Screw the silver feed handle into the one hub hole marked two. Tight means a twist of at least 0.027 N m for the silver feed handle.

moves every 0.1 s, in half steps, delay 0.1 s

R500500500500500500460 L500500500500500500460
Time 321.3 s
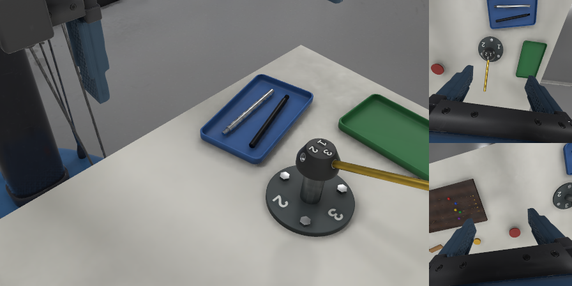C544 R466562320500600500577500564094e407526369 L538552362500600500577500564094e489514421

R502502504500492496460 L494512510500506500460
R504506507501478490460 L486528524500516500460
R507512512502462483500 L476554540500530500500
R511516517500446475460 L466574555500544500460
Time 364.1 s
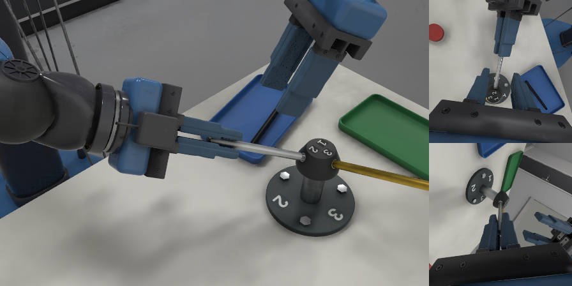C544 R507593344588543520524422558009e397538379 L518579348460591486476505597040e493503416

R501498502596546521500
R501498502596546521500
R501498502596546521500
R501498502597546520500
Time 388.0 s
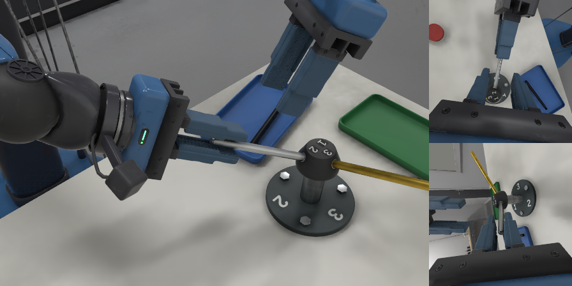C544 R508593345588542520465588467017e398537379 L519579348460590486476505597040e493503416

hold
hold
hold
hold
R498500501461480491500
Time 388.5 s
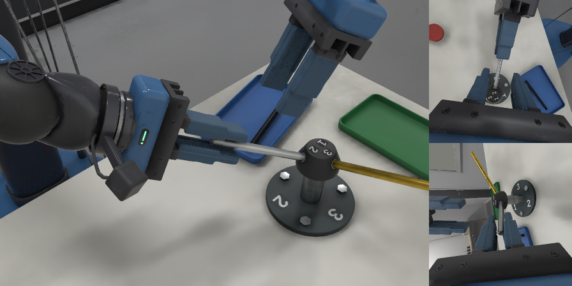C544 R508593345588542520465588467017e398537379 L518579348460590486476505597040e493503416

R498500501422462483500
R500498500409456479500
R500498500407456480500
R500500500407456480500
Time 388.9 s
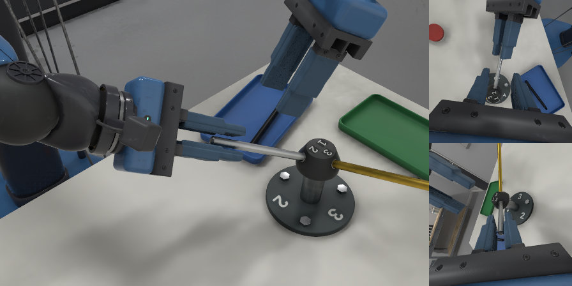C544 R508593345588542520491558419017e398537379 L518579348460591486476505597040e493503416

R501500502409456479500
R501498502409456479500
R498500501407456480500
R498500501407456480500
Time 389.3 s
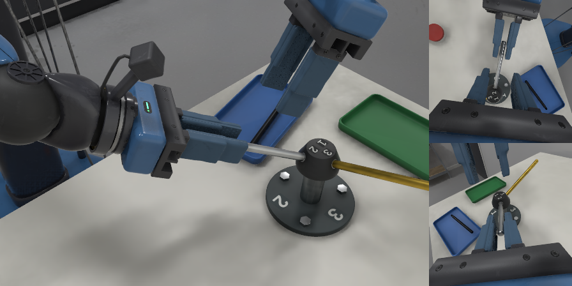C544 R508593345588542520526490404017e398537379 L518579348460590486476505597040e493503416

R500498500409456479500
R500498500410456481500
R500500500408458481500
R500500500407456480500
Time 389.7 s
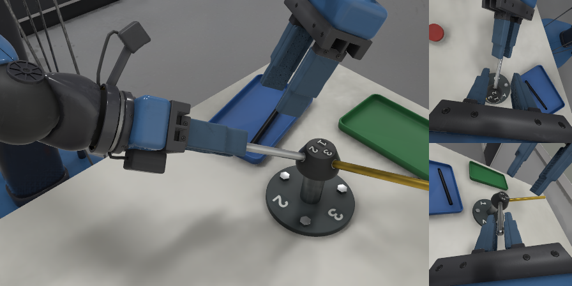C544 R508593345588542520546429447017e398537379 L518579348460591486476505597040e493503416

R498500501409456479500
R500498500409456479500
R500500500407456480500
R500498500407456480500
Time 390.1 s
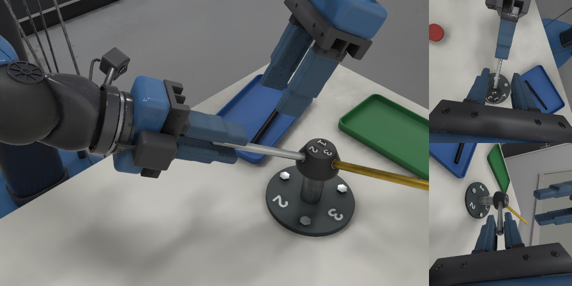C544 R508593345589542520538410521017e398537379 L518579348460590486476505597040e493503416

R498500501408456481500
R498500501408456481500
R500498500409456479500
R500498500409456479500
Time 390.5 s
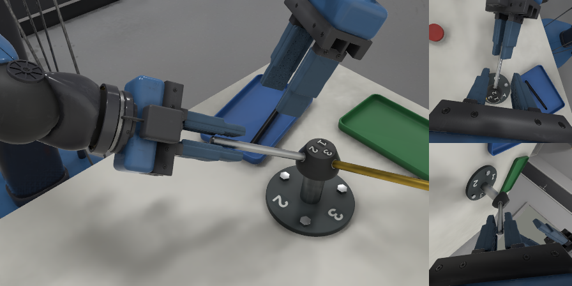C544 R508593345588542520508445583017e398537379 L518579348460590486476505597040e493503416

R500500500407456480500
R500500500407456480500
R500500500414460480495
R498500501446474488500
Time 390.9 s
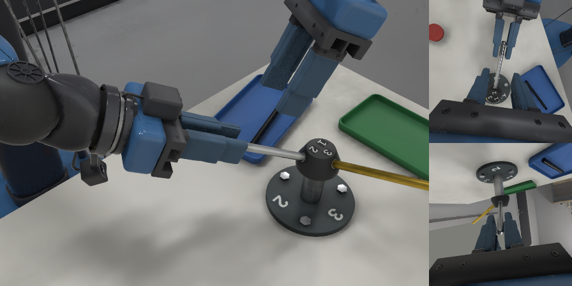C544 R508593345588542520472512595017e398537379 L518579348460590486476505597040e493503416

R499500503479490495500
R500498500495498498500
R500500500498500501497
hold
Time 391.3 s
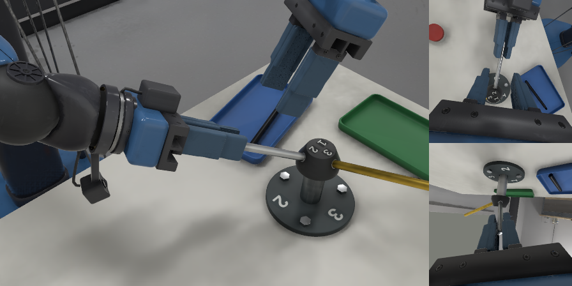C544 R508593345588542520466530589009e398537379 L518579348460590486476505597040e493503416

R500500500500500500497
hold
hold
R500498500541520508500
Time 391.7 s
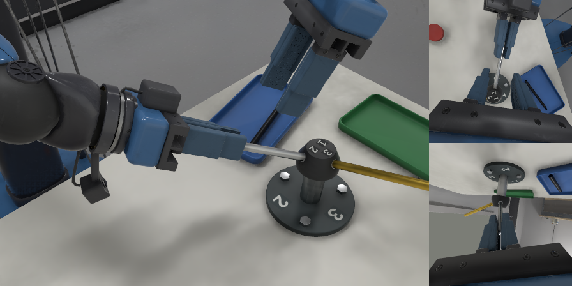C544 R508593345588542520466530589009e398537379 L518579348460591486476505597040e493503416

R500498500579538516500
R500500500590542519500
R498500501593544520500
R499500503593544520500
